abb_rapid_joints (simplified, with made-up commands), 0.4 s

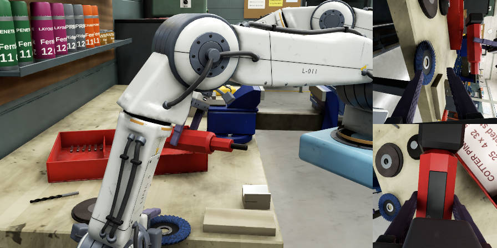R joints -38 69 45 24 53 1, 752 287 120, 1 41 -91, 43 -83 -37, 55. L joints 83 74 87 52 81 106, 509 484 51, 70 -62 -34, 26 -22 94, 42. Torso joints 824. Camera -110 771 444, 83 -48 -27, -50 -86 0
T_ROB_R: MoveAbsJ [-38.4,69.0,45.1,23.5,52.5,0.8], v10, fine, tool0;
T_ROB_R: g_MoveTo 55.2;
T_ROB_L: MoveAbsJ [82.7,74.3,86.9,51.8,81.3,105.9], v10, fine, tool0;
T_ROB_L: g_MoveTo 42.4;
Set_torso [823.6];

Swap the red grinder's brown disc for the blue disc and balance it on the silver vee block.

T_ROB_R: MoveAbsJ [-38.3,68.4,45.8,23.7,52.2,0.6], v20, fine, tool0;
T_ROB_R: g_MoveTo 45.2;
T_ROB_L: MoveAbsJ [83.2,78.9,81.6,51.8,85.5,106.3], v60, fine, tool0;
T_ROB_L: g_MoveTo 43.0;
